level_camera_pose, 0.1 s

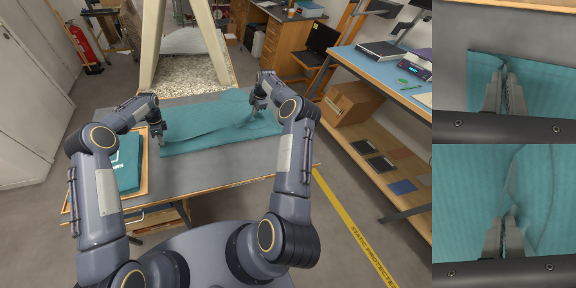R 212 613 698, -3 99 11, 25 12 -96, 3. L -270 645 510, 5 98 -20, -25 20 95, 5. Base. Head -15 52. Camera 1510, 0 79 61, 100 0 0
R553653424497599511525512404003 L432661378505598480475520595005 B500500500 E500500

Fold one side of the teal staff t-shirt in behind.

R553658426497599512526512404000 L432663378505598480475520595007
